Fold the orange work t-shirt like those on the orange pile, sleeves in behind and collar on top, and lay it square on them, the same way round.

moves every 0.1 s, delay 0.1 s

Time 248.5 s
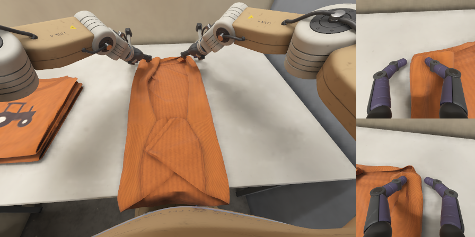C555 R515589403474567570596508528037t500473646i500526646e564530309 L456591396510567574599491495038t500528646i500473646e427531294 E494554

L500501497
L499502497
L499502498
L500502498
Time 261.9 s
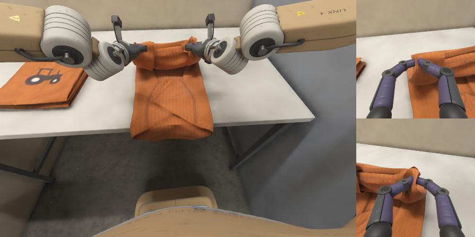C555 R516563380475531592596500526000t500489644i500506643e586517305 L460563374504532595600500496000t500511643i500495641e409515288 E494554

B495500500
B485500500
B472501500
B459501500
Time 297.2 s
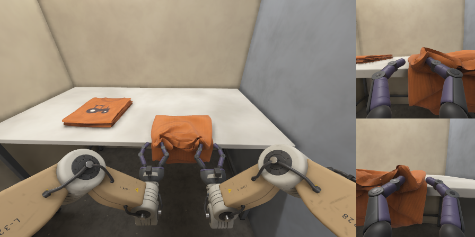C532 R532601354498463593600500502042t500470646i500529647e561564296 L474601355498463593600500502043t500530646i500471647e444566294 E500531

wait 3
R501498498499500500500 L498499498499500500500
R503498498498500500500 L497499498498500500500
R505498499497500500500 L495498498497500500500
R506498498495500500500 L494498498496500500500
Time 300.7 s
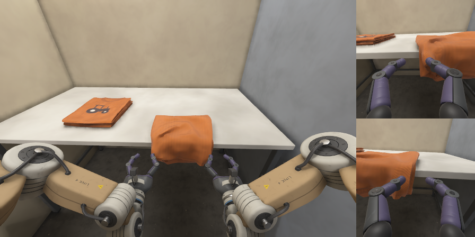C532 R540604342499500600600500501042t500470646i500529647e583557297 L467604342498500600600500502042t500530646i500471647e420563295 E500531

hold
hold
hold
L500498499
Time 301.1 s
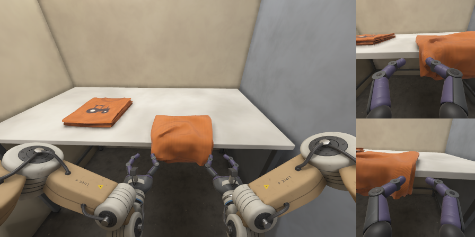C532 R540604342499500600600500501042t500470646i500529647e583557297 L467604342498500600600500502042t500530646i500471647e420563295 E500531

hold
hold
hold
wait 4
R499499499500500502500t500495500i500505500 L501499498500500498500t500505500i500496500
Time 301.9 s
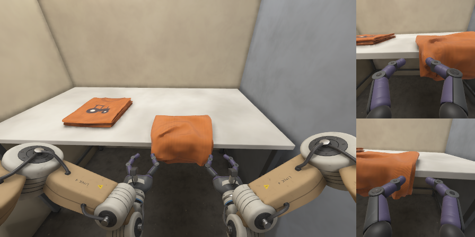C532 R540604342499500600600500501042t500470646i500529647e583557297 L467604342498500600600500502042t500530646i500471647e420563295 E500531

R499499498499500504500t500483500i500517500 L501499498500500496500t500517500i500484500
R498499498499500507500t500472500i500528500 L502499498500500493500t500528500i500472500
R498499498499500509500t500466500i500535500 L502499498500500491500t500534500i500464500
R497499497499501510500t500471500i500530499 L502499498499500489500t500529499i500469499
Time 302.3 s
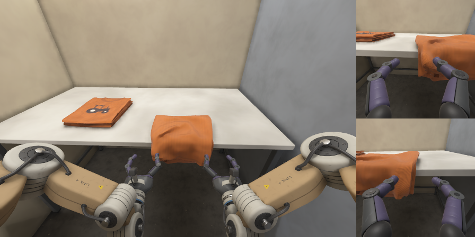C532 R539604342499501600600508501084t500449646i500549648e583557297 L467604342498500600600492502084t500551647i500451648e420563295 E500531

R497499497499501512500t500483500i500519499 L502498497499500488500t500516500
R497499497499500513500t500493499 L503498497499499487500t500508499
R497499497499500513500 L503499497499499487500
R497499497499501513500 L503500497499500487500t500501500
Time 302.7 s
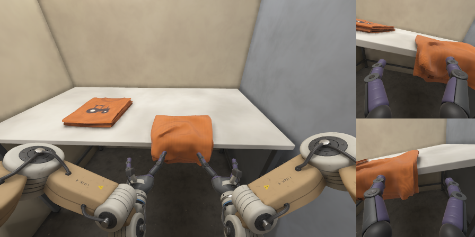C532 R538604341499503600597525500126t500426646i500574647e583557297 L468604341497502600597475503126t500575646i500426646e420563295 E500531

R496499497499501513500 L503499497499500486500
R496499497499500514500 L503499497499500486500t500499500
R497499497499500514500 L503499497499500487500
R497500497499500513500 L503499497499500487500
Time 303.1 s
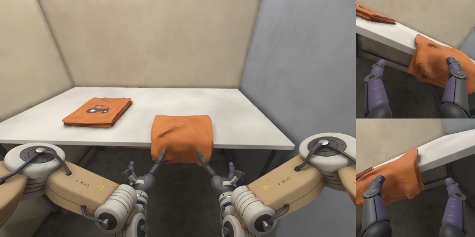C532 R537605340499504600590544499126t500425646i500574647e582557297 L470605340498504600590456504126t500575646i500426646e421563295 E500531

R497500497499501513500 L503499497499499487500e503496501
R497499497499501513500 L503499497499499486500
R497499497499500513500 L503499497499500487500
R496499497499500513500 L503499497500500487500
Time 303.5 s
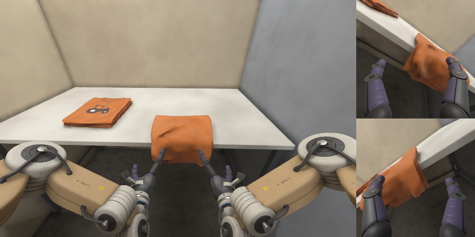C532 R536605339499506600579561497126t500425646i500574647e581557297 L471605340498506600579439505126t500574646i500426646e422563296 E500531

R496499498499501513500 L503499498500500486500
R497500498499501513500 L504499498500499486500
R497500498500500513500 L504499498500499487500
R497499499501500513500 L503500499501500487500
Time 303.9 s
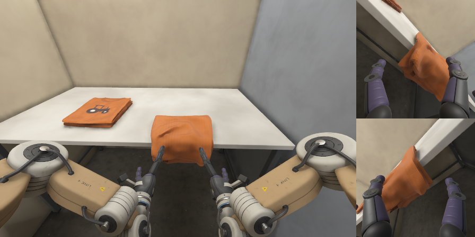C532 R534606339498507600566575496126t500425646i500574647e581557297 L473605339498506600565425506126t500574646i500426646e423562296 E500531

R497499499501501513500 L503500500501500488500
R497499499500501513500 L504499500501499487500
R496499499500501513500 L504499499501499487500
R496499500501500513500 L503499499501500487500
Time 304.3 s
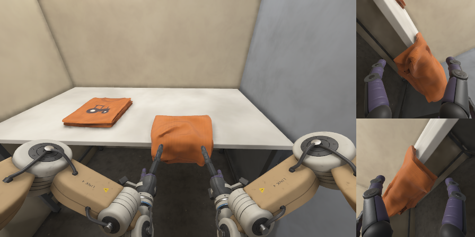C532 R533606339498506600550586496126t500425646i500574647e579557298 L474606339499505600550413505126t500574646i500426646e425562296 E500531

R497500500501500513500 L503499499501500487500
R497499499501501513500 L504499499501499487500
R497499499501501513500 L504500499501499487500
R496499499501501513500 L504500499501500487500
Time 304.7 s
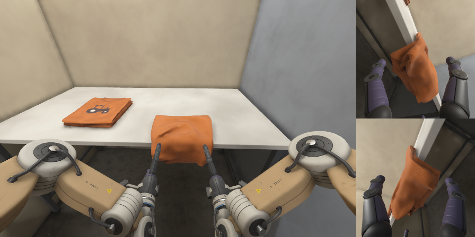C532 R532606339498504600533594497126t500425646i500574647e577557298 L476606339499504600532405504126t500574646i500426646e427561296 E500531

R496499499501501513500 L504499500501500488500
R497500499500501512500 L504499500500499488500
R497500499500500511500 L503499499500499488500
R497499499501500511500 L503499499501500489500
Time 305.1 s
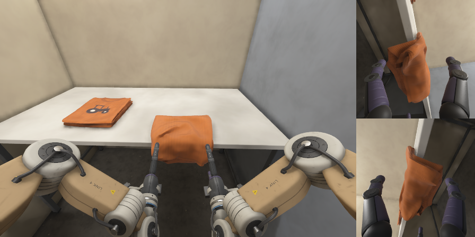C532 R530607339498503600515599497126t500425646i500574647e574557298 L477606340498503600515401503126t500574646i500426646e430561296 E500531

R497499500501500510500 L503499499501500491500
R498499500500501507500 L502499499501500493500
R499499499500501505500 L501499499500500494500
R500499499500500503500
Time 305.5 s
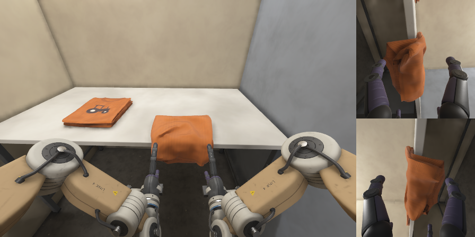C532 R529607339499502600502600498126t500425646i500574647e573557298 L478606339499502600502400502126t500574646i500426646e431561296 E500531

L500499499
hold
hold
R500501499e505508499 L500501499
R500508499e508521499 L500509499e498516500
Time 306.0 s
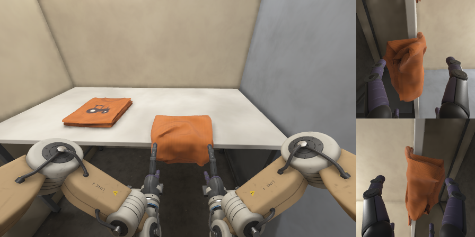C532 R529607339498502600500600498126t500425646i500574647e573557298 L478606340499502600500400502126t500574646i500426646e431561296 E500531

R500517499e508532499 L500518499e495530499
R500523499e506537499 L500523500e496535499
R500524499e505537499 L500524499e497535499
R500520499e505534499 L500520499e497532500
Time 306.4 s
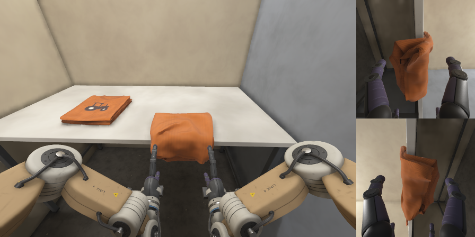C532 R529608338498503600500600497126t500425646i500574647e576563296 L478608338499502600500400502126t500574646i500426646e430566295 E500531

R500515499e507532499 L499514499e494530500
R500505499e507521499 Le495520500
hold
hold
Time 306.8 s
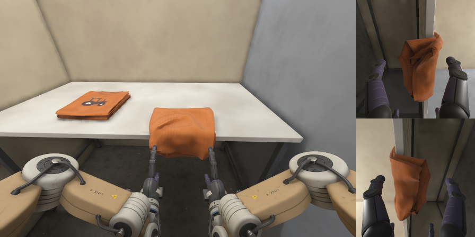C532 R529607336498503600500600497126t500425646i500574647e579568294 L478607337499502600500400502126t500574646i500426646e428570293 E500531

hold
hold
R499499500501500500500 L500499500501500500500
R500499502502500500500 L500499502502500500500
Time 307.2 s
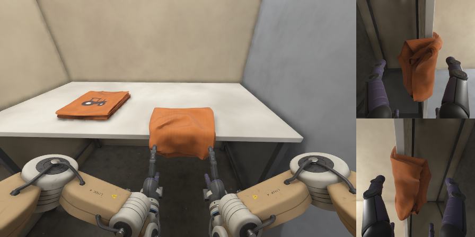C532 R529607336498502600500600498126t500425646i500574647e579569294 L478606337499502600500400502126t500574646i500426646e428570293 E500531

R500499505503500500500 L500499505504500500500
R500499507505500500500e489492504 L501499507505499500500
R499499509506500500500e485490505 L501500509506499500500
R500499511507501500500e484492503 L500500511506500500500
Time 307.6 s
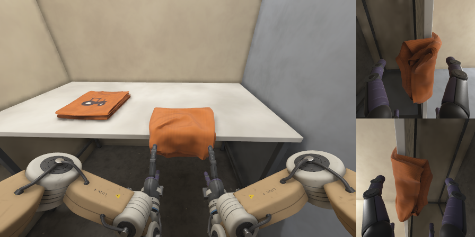C532 R529607338498498600500600502126t500425646i500574647e576567295 L479606339498497600500400497126t500574646i500426646e430569293 E500531

R500499511507501500500 L501499511507500500500
R500499511507500500500 L501499511507500500500
R500499511507500500500 L500500511507500500500
R500498511507500500500 L500499511507500500500
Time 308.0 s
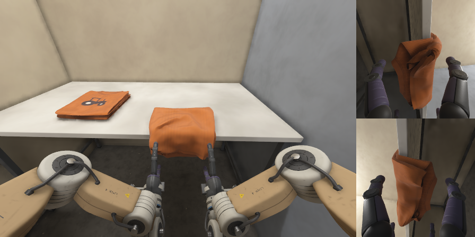C532 R529606343498487599500599513126t500425646i500574647e570565296 L479606344498487599500401487126t500574646i500426646e436568293 E500531

R500498511508500500500 L500498511508500500500
R500497511509500500500 L500497512508500500500
R500496511508500500500 L500496511508500500500
R499494512507500500500 L500494511507500500500
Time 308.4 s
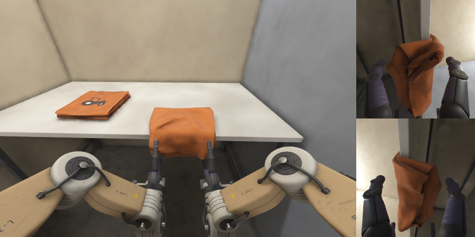C532 R529606348498475597500597525126t500425646i500574647e564566295 L479606349498475597500403475126t500574646i500426646e443568293 E500531

R499492512505500500500 L500492511505500500500
R500491512504500501500 L499490512504499500500
R500490511 L500490512
R500489511501500500500 L500489512502500500500
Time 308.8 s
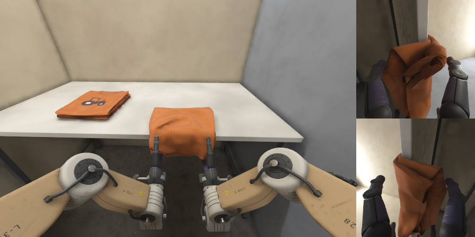C532 R529603354498467594499594533126t500425646i500574647e560565295 L479603354498467594500406467126t500574646i500426646e447567292 E500531

R500489511501500500500 L499489510
R500490510501500500500 L499490509
R499493506501500500500 L500493506
R500495503 L500495503501500500500
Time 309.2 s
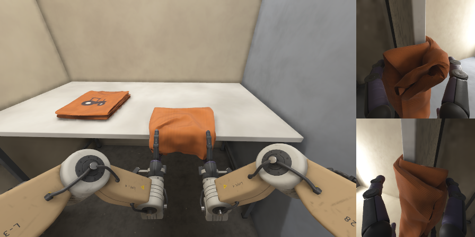C532 R529599359498465594499594535126t500425646i500574647e558562295 L479599360498465594500406465126t500574646i500426646e448564292 E500531

hold
hold
L500499499
hold
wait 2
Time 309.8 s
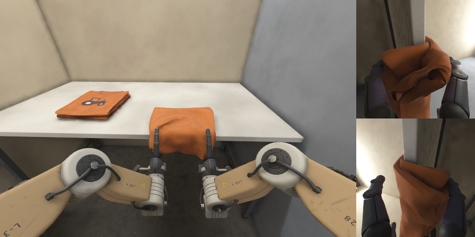C532 R529598360498465594499594535126t500425646i500574647e558562295 L479598361498464593500407464126t500574646i500426646e449564292 E500531

R500501499501500500500 L499501499
R500504499502500499500 L499504499501500500500
R499506499502500499500 L500506499
R500505499502500500500 L500506499502500501500
R500505499 L500506499
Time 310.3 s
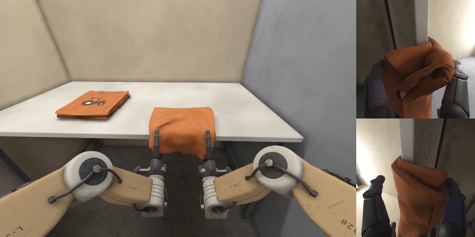C532 R529600360498463593500593537126t500425646i500574647e556564294 L479600361498464593501407464126t500574646i500426646e450566291 E500531

R500505498501500500500 L500505498502500500500
R500503498501500500500 L499502498
hold
hold
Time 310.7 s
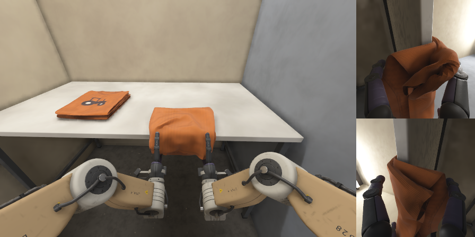C532 R529603360498461592500592539126t500425646i500574647e555567293 L479603361498461592501408461126t500574646i500426646e452569290 E500531

L500498499
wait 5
R500497498 L500497498499500500500
R500496496499500500500 L500496496
R500495495498500500500 L499494494498501500500
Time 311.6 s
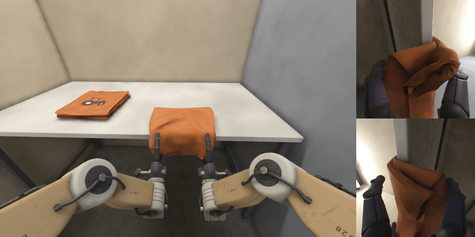C532 R529603360498461592500592539126t500425646i500574647e555567293 L479603361498462592501408462126t500574646i500426646e451569290 E500531

R500494494497500500500 L499493494497501500500
R500493494497501500500t500506501i500495500 L500492494497500500500t500495500i500506500
R500492494497500500500 L500492493498500500500
R501491494497500500500t500505500 L500491494498500500500t500495500i500505500
